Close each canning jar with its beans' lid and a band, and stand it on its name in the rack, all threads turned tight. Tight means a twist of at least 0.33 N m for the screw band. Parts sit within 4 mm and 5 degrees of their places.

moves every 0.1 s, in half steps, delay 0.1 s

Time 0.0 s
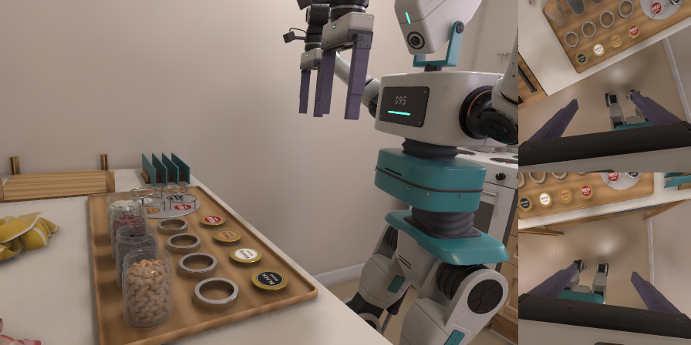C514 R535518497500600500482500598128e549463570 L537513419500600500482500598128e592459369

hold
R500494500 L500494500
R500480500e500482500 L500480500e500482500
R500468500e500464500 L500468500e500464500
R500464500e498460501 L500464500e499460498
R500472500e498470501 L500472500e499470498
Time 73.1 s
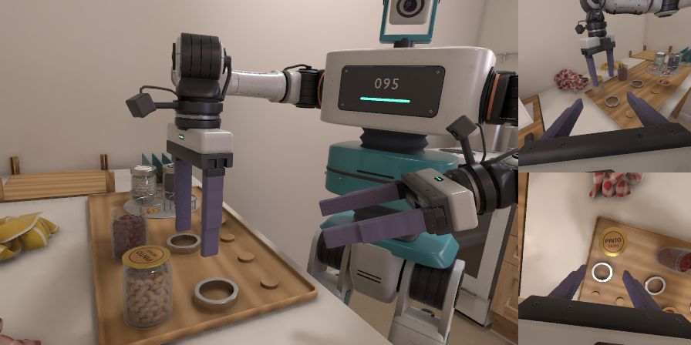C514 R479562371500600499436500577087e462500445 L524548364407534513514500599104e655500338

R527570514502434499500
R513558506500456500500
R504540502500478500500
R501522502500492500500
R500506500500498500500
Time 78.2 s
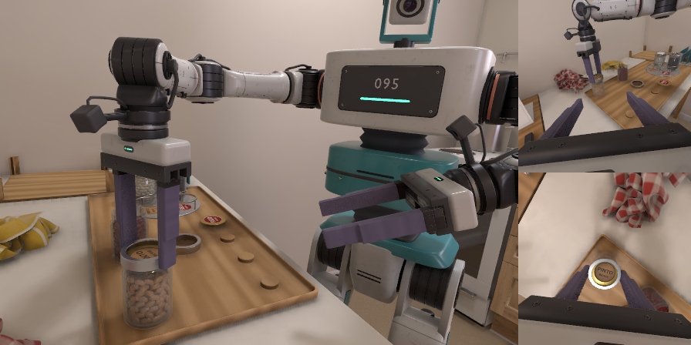C514 R461565362500600500415500552072e467500437 L524548364407534513513500599104e655500338

R499508498500526500500
R499508498500550500500
R500508500500576500500
R500508500500598500500
R500510500500606500500
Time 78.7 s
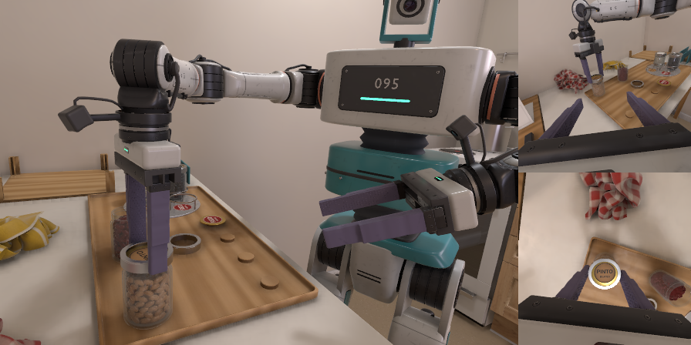C514 R461565362500600500446500584072e467501436 L524548364407534513513500599104e655501338

R500510500500608500500
R500508500500608500500
R500508500500608500500
R500508500500608500500
R500508500500608500500
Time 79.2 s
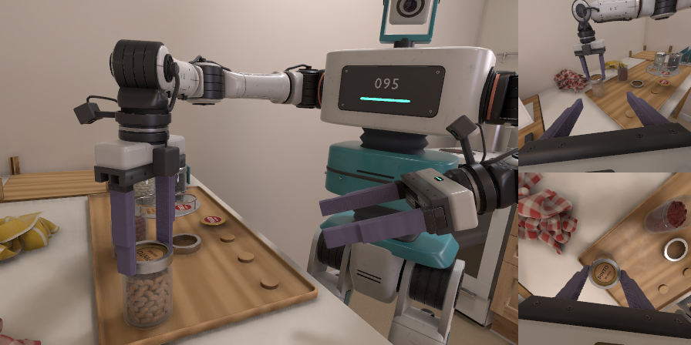C514 R461565362500600500543500590072e467501436 L524548364407534513513500599104e655500338

R500508500500608500500
R500508500500608500500
R500508500500608500500
R500510500500608500500e498498501
R500510500500608500500
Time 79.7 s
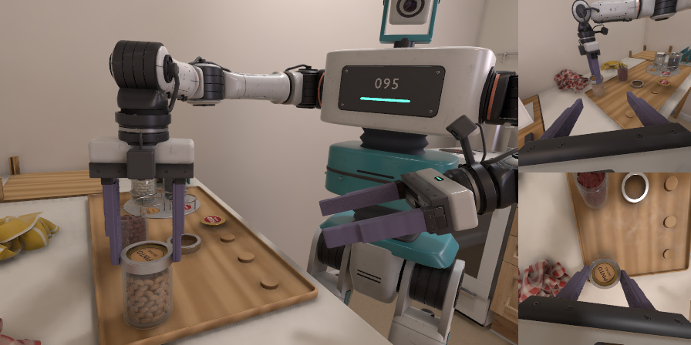C514 R461566362500600500599500511072e467502436 L524548364407534513513500599104e655500338

R500508500500608500500
R500508500500608500500
R500508500500608500500
R500508500500608500500
R500508500500608500500
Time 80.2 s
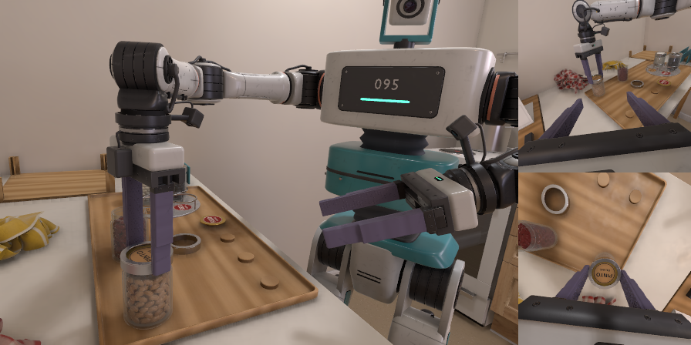C514 R461566362500600500562500422072e467501437 L524548364407534513513500599104e655501338

R500508500500608500500
R500510500500608500500
R500510500500608500500
R500510500500608500500
R500510500500608500500
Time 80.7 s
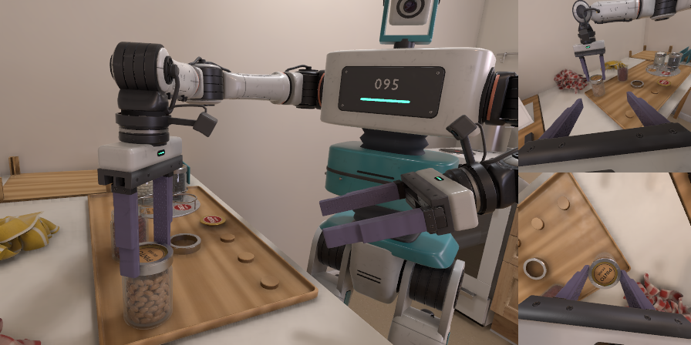C514 R461566362500600500467500406072e467502437 L524548364407534513513500599104e655500338

R500508500500604500500
R500508500500590500500
R500508500500570500500
R500508500500540500500
R500508500500516500500
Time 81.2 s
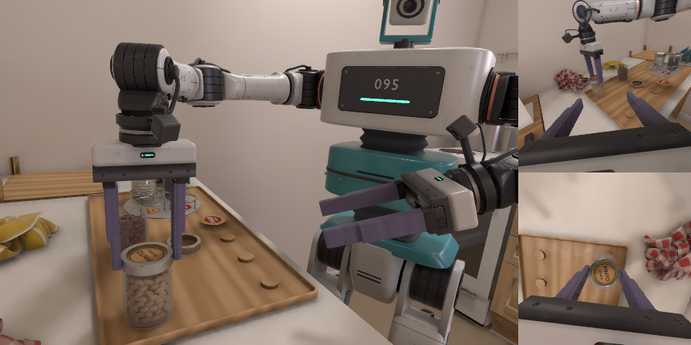C514 R461566362500600500409500458072e467502437 L524548364407534513513500599104e655501338

hold
hold
R500500500
R500490500500496500500
R500474504500478500500
R502458511500454500500
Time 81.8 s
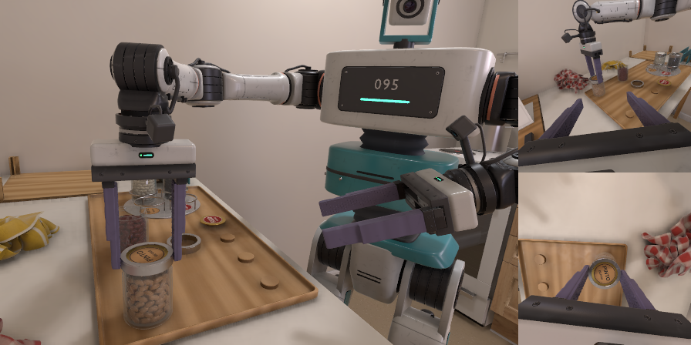C514 R461566362500600500408500460072e467502437 L523548364407534513513500599104e655501338

R504456523500426500500
R507460535500406500500 L498500501
R507468549500396500500 L488504511
R508476558500394500500 L477508525
R509482559500396500500 L458514543500502500500
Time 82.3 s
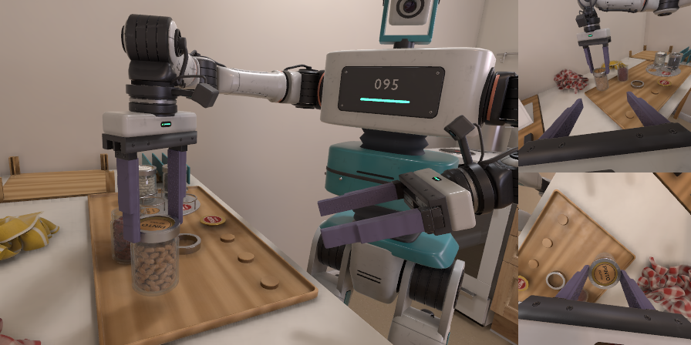C514 R462556369500600500458500409072e462498444 L522548365407534513513500599104e654501337

R509486559502396499500 L441518557e410524476
R509488559502394499500 L432522567500502500500e393526479
R509490559502394499500 L430522571500504500500
R509494559500396500500 L430524571
R510494557500396500500 L430522571500502500500
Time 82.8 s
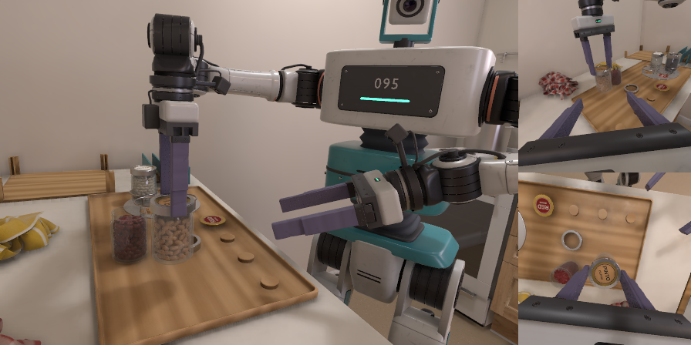C514 R465553386500600500554500416072e455498460 L507553381407534515516500599104e630508332

R510494557502394499500 L431522572500504500500e393530515
R510494557502394499500 L430522571e396528523
R509498559502394499500 L432524570500502500500e402530531
R508498562500394500500 L432524570500504500500e407530540
R509498564500396500500 L430522571e414526543
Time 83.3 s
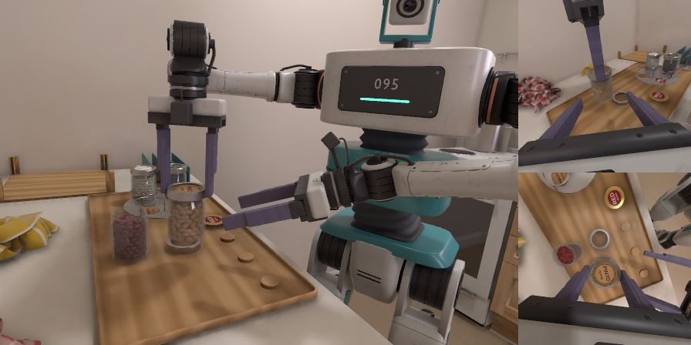C514 R467552402500600500600500501072e452499475 L487560400408534517518500598104e601517337

R510498566502396499500 L430522571500502500500e416526551
R510496561502394499500 L433522569500502500500e424522553
R508496553500394500500 L438520561500504500500e434520554
R506498538501394502500 L453516546e453514543
R504498523503394501500 L470510529e470508529
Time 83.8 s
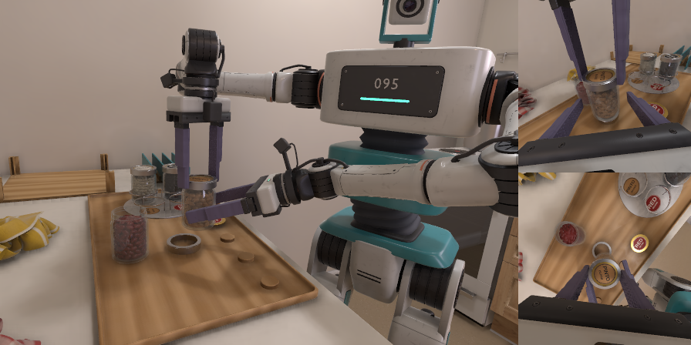C514 R469552419500600499553501585072e452499491 L468566419408534520522500598104e579524351

R503498510502394499500 L488506511
R501498502500398500500
R500498500500418500500
R500498500500442500500 L502500499500500500460
R502498499500468500500 L500500500500500500460
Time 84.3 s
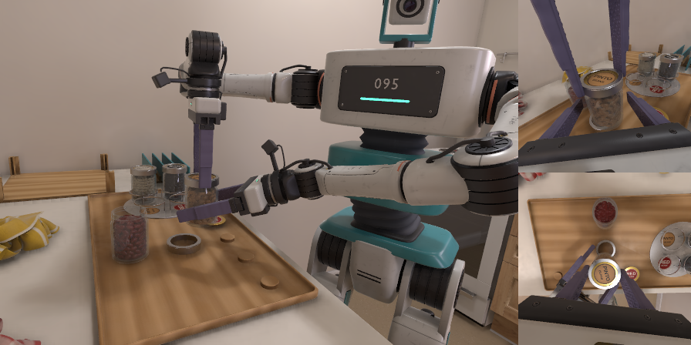C514 R470552422500600500463500593072e452500494 L464567423408534521522500598104e575525355

L500500500500500500460
R500496500
hold
L500500500500500500466
hold
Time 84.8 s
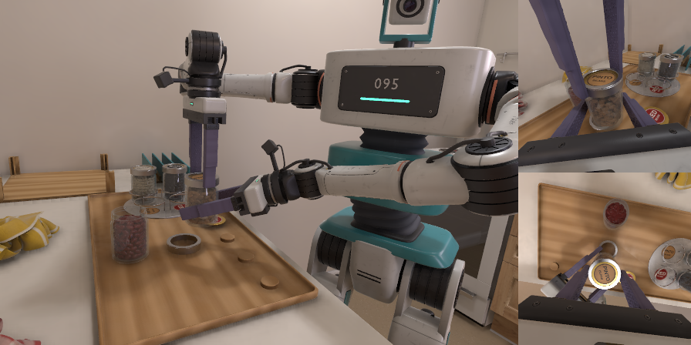C514 R470552422500600500450500587072e452500493 L464567424408534521522500598070e575525355

hold
hold
hold
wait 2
R501498502501528502504
R501498502502558499500
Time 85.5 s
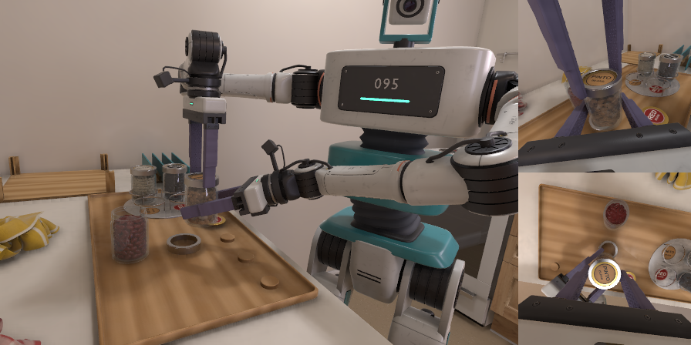C514 R470552422500600499453501588072e452500494 L464567423408534521522500597070e575525355

R501498502502580499500e498494501
R501498502500594500500
R501498502500598500500
R501498502502600499500
R501498502502602499500
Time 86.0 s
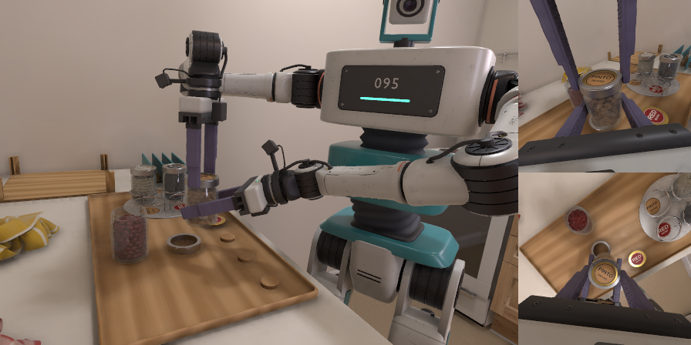C514 R470552422500600499531501595072e452500494 L464567424408534521522500597070e575525355

R501498502502602499500e500492500 Le500502500
R501498502500600500500 L501498497
R501498502500600500500
R501498502503602501500
R501500502503602501500
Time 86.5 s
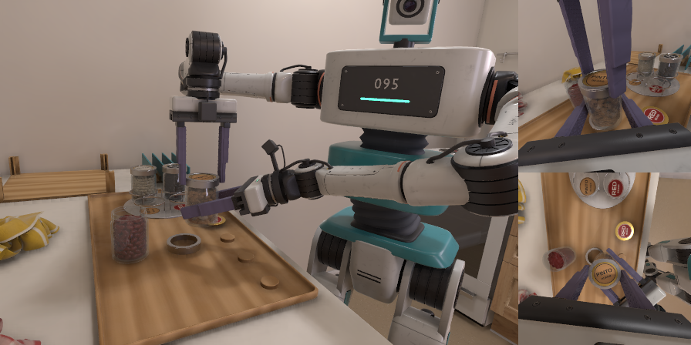C514 R470552422500600499595500530072e452499494 L464567424408534521522500597070e575525355

R501500502500600500500
R499498503500598500500e502494503
R499498503500586500500
R501498502501570502500
R500498500501552502500
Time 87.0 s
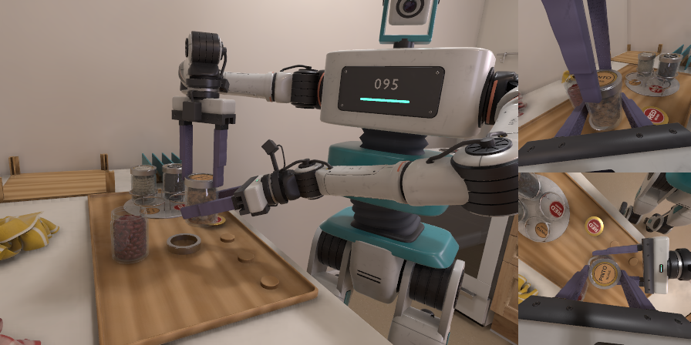C514 R470553422500600500585499447072e452499494 L464567424409534522524500597070e575525355

R499498498500540500500
R498498501500524500504
R498500501
hold
hold
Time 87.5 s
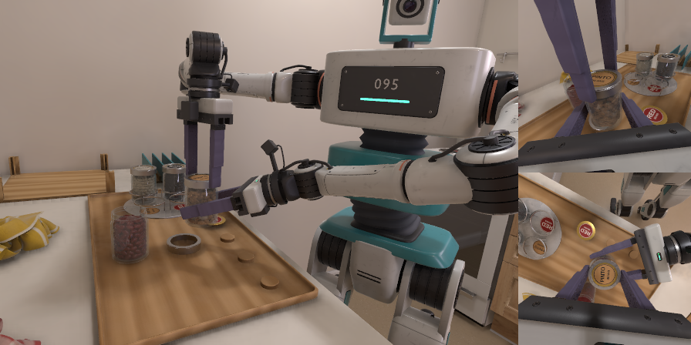C514 R470552422500600500572499431072e452499494 L464567423409535523525500597070e575525355

hold
hold
R498498501501508502490 L502498499499494503534
hold
L501498497500494500500
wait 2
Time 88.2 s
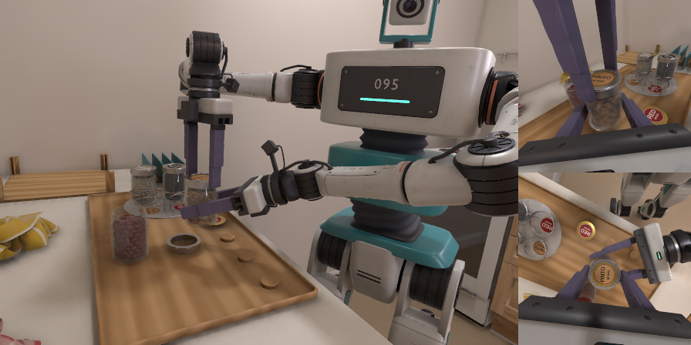C514 R470552422500600500572500430072e452499494 L464567424409534523525500597070e575525355

hold
L501502502
R502498499
L509500499
L520500495
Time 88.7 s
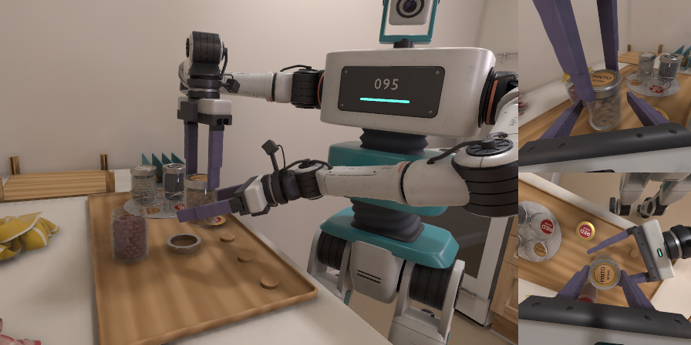C514 R470553422500600500570500428072e452499494 L464567423408534521522500598104e575526355

R497496506500498500500 L542500489e528500477
R487496517 L567498480e546498464
R469498534500494500500 L578488467e561492453
R449498552500490500500 L575480450500498500500e569482448
R436498565500486500500 L563470433500496500500e574468448
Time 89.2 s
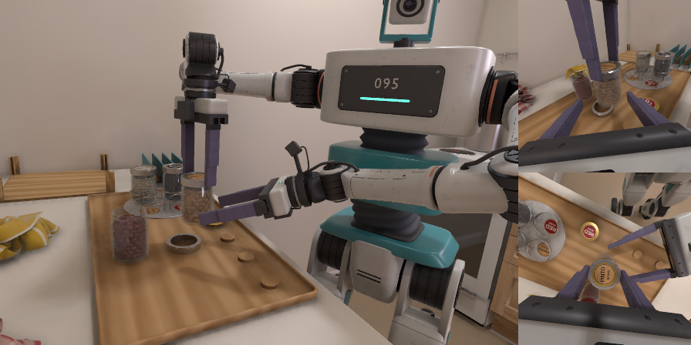C514 R467553426500600500571500430072e453499499 L478566419408534520522500598104e585525347

R431496572500482500500 L553462423500494500500e576458451
R429496573501480502500 L546458420500494500500e577454458
R429498573501480502500 L542456418500494500500e578450464
R429500573501480502500 L538456418500494500500e576450472
R429500573500480500500 L536458422500496500500e578450478
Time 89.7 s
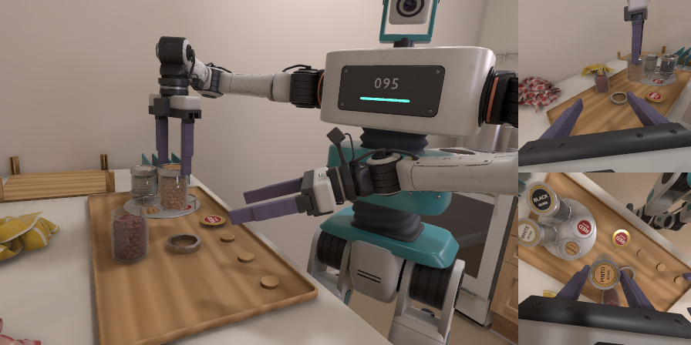C514 R448553445500600500582500443072e460499518 L493556398407534516517500599104e606514335

R433500571500480500500 L531464434500496500500e566460487
R434502570501482502500 L522476455e545474495
R444504558501486502500 L511488475500498500500e526486497
R462506538501492502500 L503494489e506490499
R480504521501496502500
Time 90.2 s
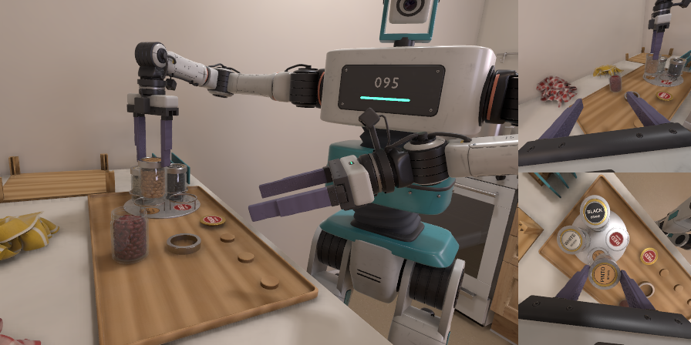C514 R430554464500600499590500457072e467498529 L500548383407534513514500599104e621505332

hold
hold
hold
hold
hold
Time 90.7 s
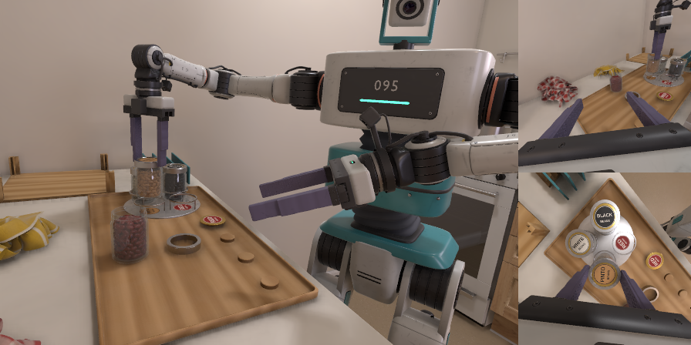C514 R427555467499600500591500459072e467500530 L500548383407534513514500599104e621504332

R501500502
R501506502
R499514503
R501520502
R501528502500498500500
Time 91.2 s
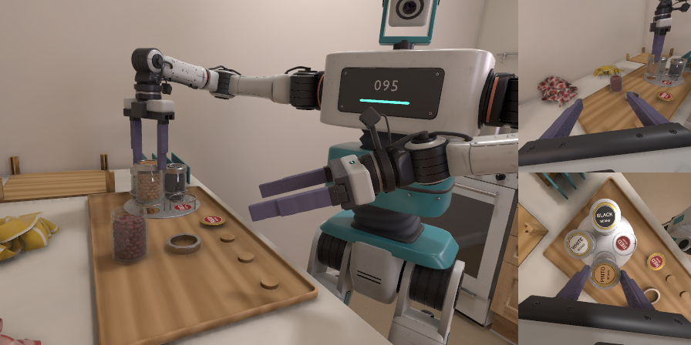C514 R427557467500600500591500459072e468500530 L500548383407534513514500599104e621504332

R501534502
R500530500
R500520500
R502512499
R502506499
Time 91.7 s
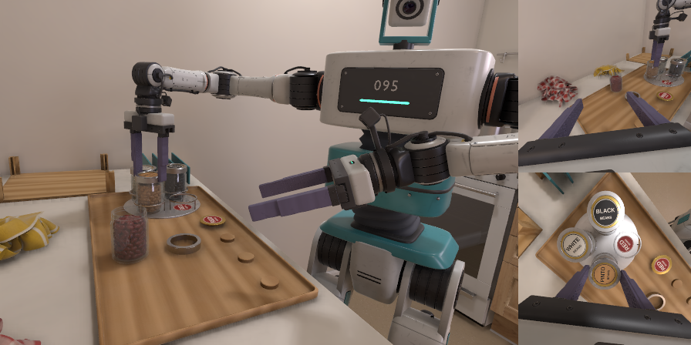C514 R427565467500600500592500460072e468500531 L500548383407534513514500599104e621504332

hold
hold
R500498500
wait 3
R500500500500500500515
hold
hold
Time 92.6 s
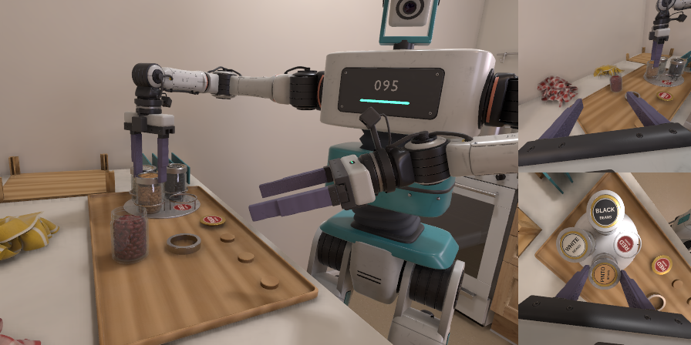C514 R427565467500600500592500460074e468500531 L500548383407534513514500599104e621504332

hold
R500496500
R503482501
R509466499500492500500
R524454493500478500500
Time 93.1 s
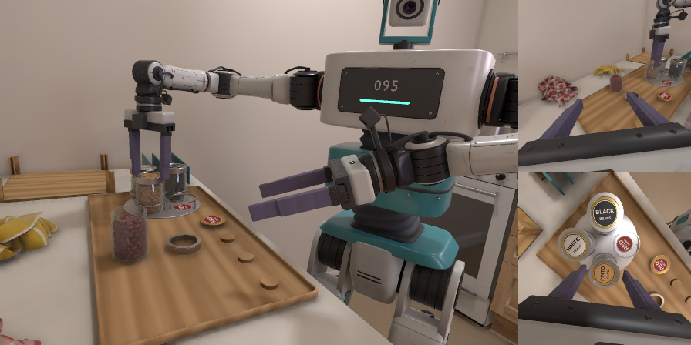C514 R428563467500600500592500460087e468500531 L500548383407534513514500599104e621504332

R545454486500462500500
R570470478500448500500
R588488472501438497494
R596502470501432497500
R598512469502430499500
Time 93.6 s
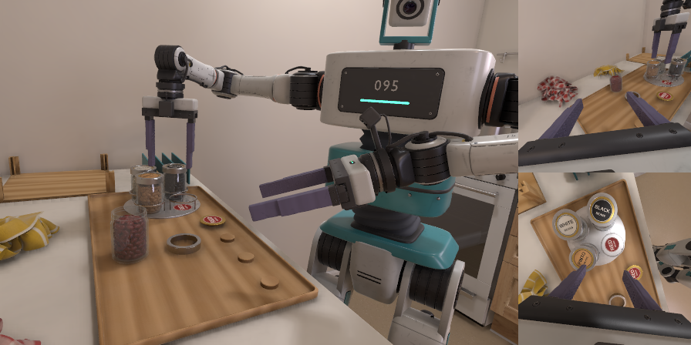C514 R445555462500600500600500505087e469499532 L500548383407534513514500599104e621504332

R594522471499430498500
R585534472499432498500
R574546476501438497500
R558556480501446497500
R540566486499452498500
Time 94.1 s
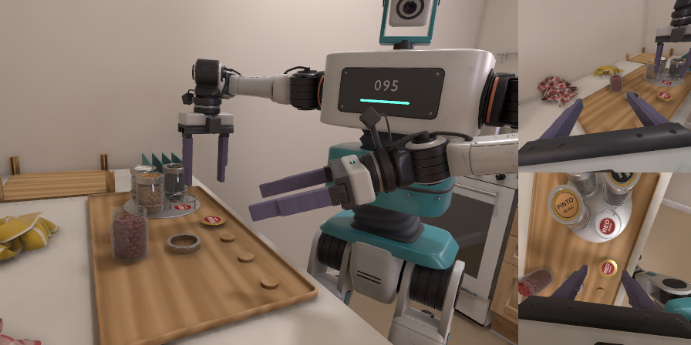C514 R468564455499600501577500563081e467500530 L500548383407534513513500599104e621504332

R526566492499462498500
R512552497499476498500
R503534498499488498500
R500514500
hold
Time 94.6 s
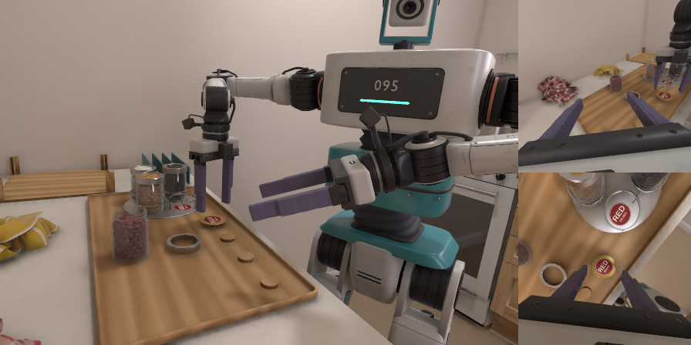C514 R473578453501600500559499581081e466501527 L500548383407534513514500599104e621504332

R500500500498500501500
hold
hold
R498512501
R497524499
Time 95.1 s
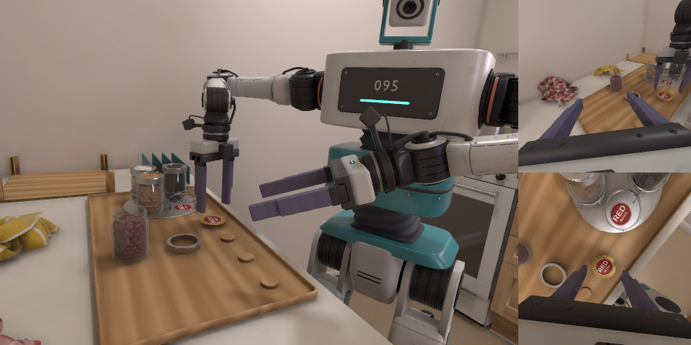C514 R473578453500600500558500581081e466501528 L500548383407534513514500599104e621504332

R499532498
R499534498
R500528500
R500520500
R500512500
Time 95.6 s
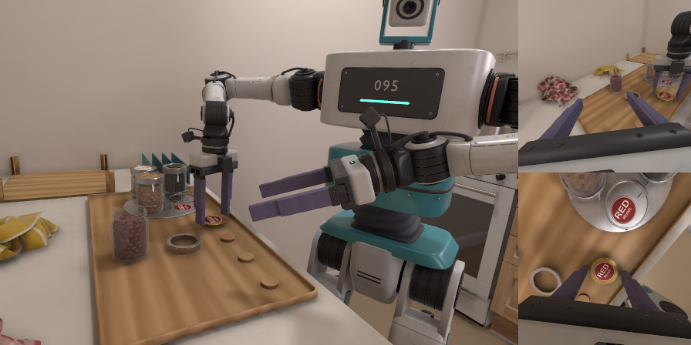C514 R472586453500600500559500581081e465502526 L500548383407534513514500599104e621504332

R500506500
hold
hold
R500500500500500500477
hold
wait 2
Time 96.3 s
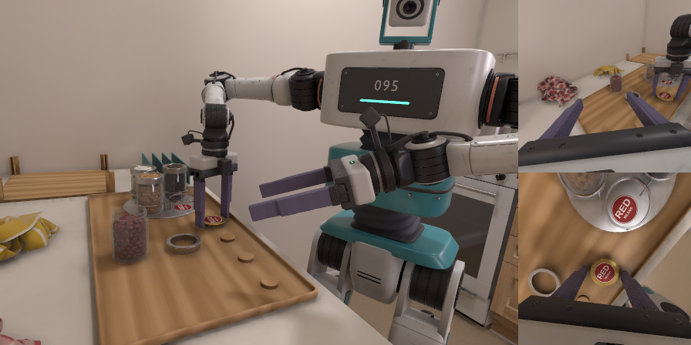C514 R472587453500600500559500581072e465502526 L500548383407534513514500599104e621504332

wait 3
R500500500500500500490
hold
hold
R500484500
R499466498500498500500
R496444493500494500500
R490430487503490501500
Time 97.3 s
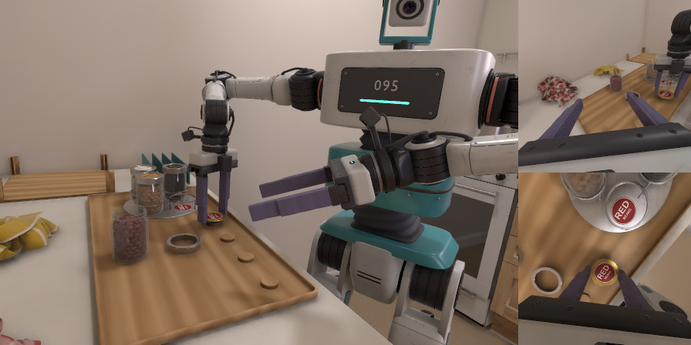C514 R472584453500600499558500581065e465502527 L500548383407534513514500599104e621504332

R484428479502488499500
R478434469500486500500
R467442455500484500500
R458448443500482500500e468496440 Le499500498
R451458431500480500500
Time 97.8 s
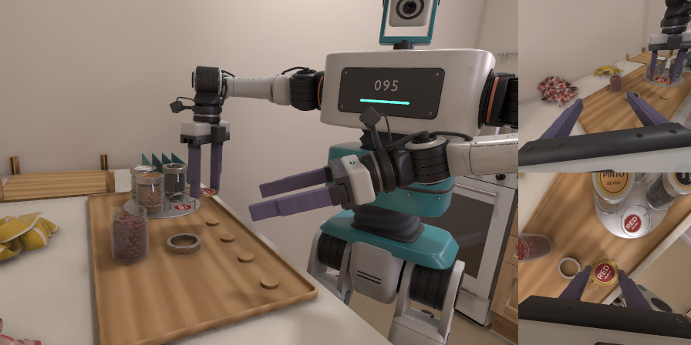C514 R467565446500600500548500588065e461502520 L500547383407534513513500599104e621504332

R445466425501478502500
R442478423501478502500
R440486419498478501500
R439492418498478501500
R439498418499480503500
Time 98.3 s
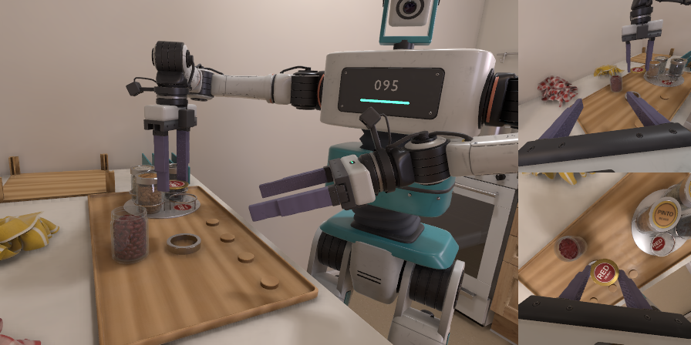C514 R452557425501600501529499596065e453501499 L500548383407534513513500599104e621504332

R442504423498484504500e492494426
R450510434498486504500
R466516457498490501500
R484522479498496501500
R492516493
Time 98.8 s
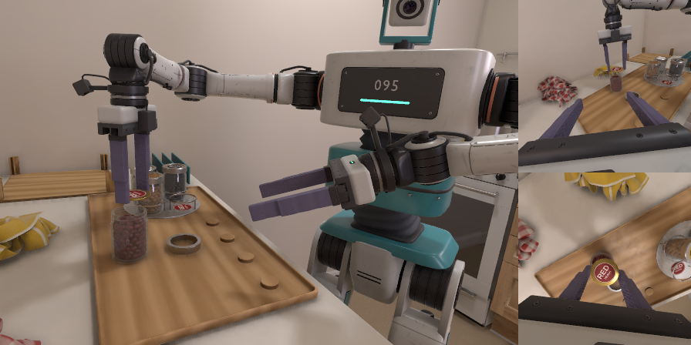C514 R438558407501600501514499599065e452501479 L500548383407534513513500599104e621504332

R497506499
hold
hold
R500508500
R500514500
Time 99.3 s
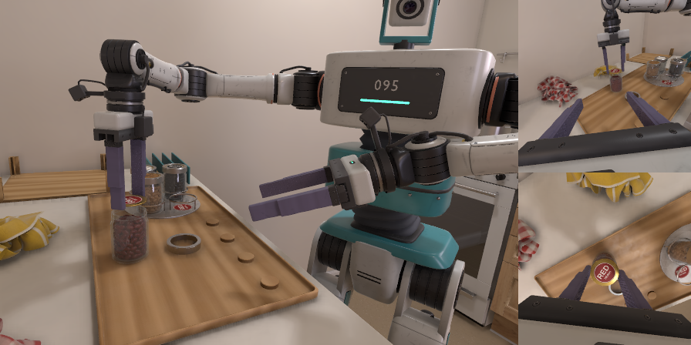C514 R437560406500600500514500599065e452502479 L500548383407534513514500599104e621504332

R500518500
R502518499
R500512500
R500506500500500500513
hold
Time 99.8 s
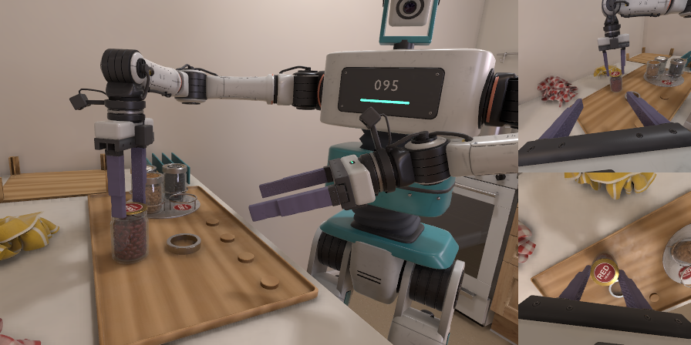C514 R437564406500600500514500599065e452503479 L500548383407534513514500599104e621504332

hold
R500500500
hold
hold
R501488502501498502500
R506476503501496502500
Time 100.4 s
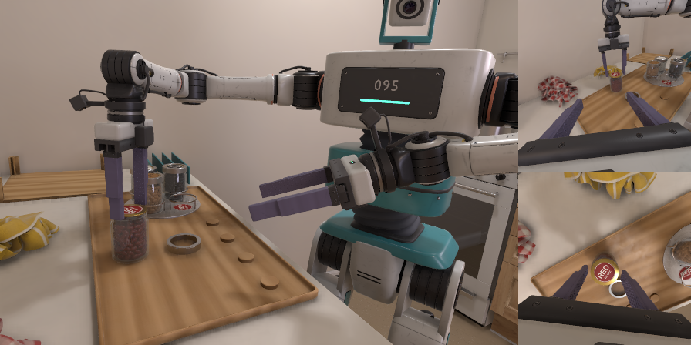C514 R437564406500600500514500599078e452503479 L500548383407534513514500599104e621504332

R526474513500484500500
R547480526500470500509
R566494538500454500500
R578512543499440498500
R571532540501438497500
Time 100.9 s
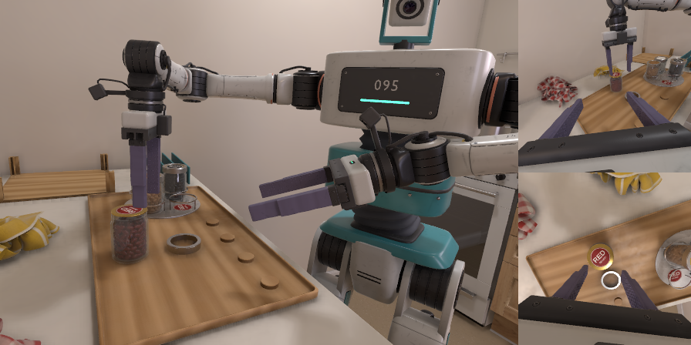C514 R447560411499600500491500600078e452502486 L500548383407534513514500599104e621504332

R557548531502442499500
R540564521502448499500
R526570513502454499500
R513558506502470499500
R504538502499486498500
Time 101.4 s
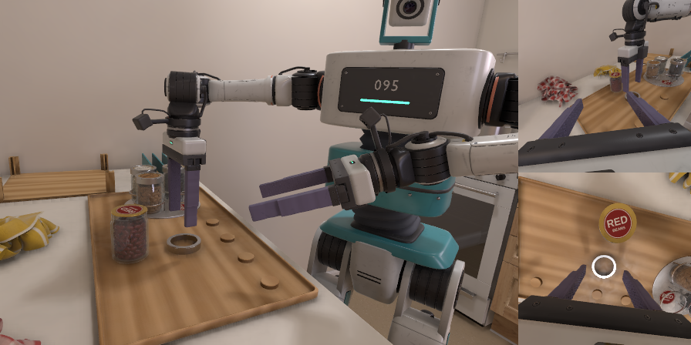C514 R461573419499600500442499581087e452507493 L500548383407534513514500599104e621504332

R501520502499494498500
hold
hold
hold
R500510500
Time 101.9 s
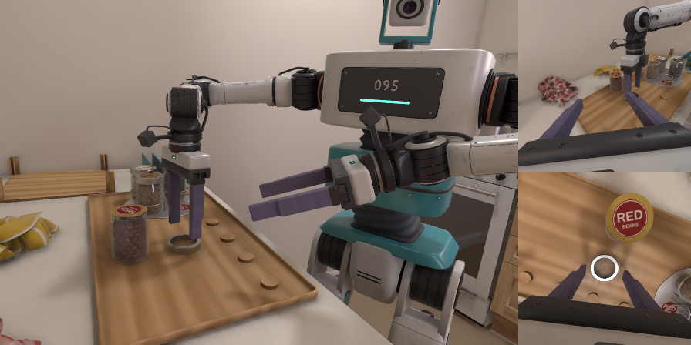C514 R462579419500600500436500577087e453508494 L500548383407534513514500599104e621504332

R500522500
R500532500
R501534497
R499528498e500502496
R500520500
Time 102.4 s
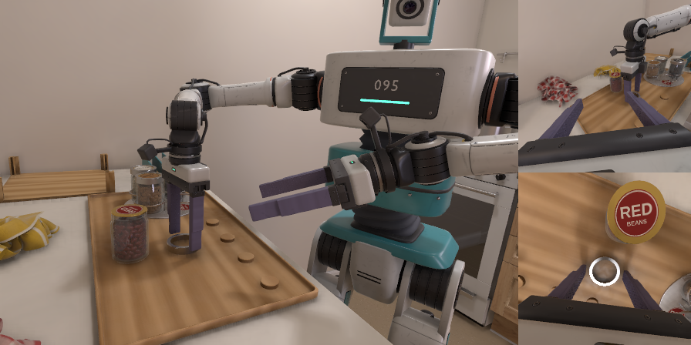C514 R462586419500600500436500577087e453510493 L500548383407534513514500599104e621504332

R500510500
R500506500
R500502500
hold
R500500500500500500468
hold
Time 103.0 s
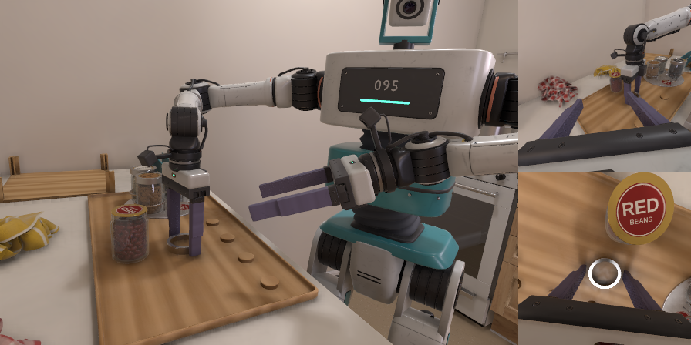C514 R462588419500600500436500577087e453510493 L500548383407534513514500599104e621504332

hold
hold
hold
hold
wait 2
R500486500
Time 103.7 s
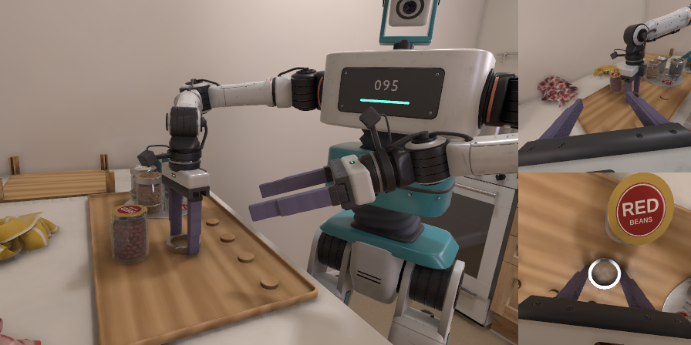C514 R461588419500600500436500577071e453510493 L500548383407534513514500599104e621504332

R500468500
R496442498500496500500
R493422495500492500500
R483412491500488500500
R476416486501488502500
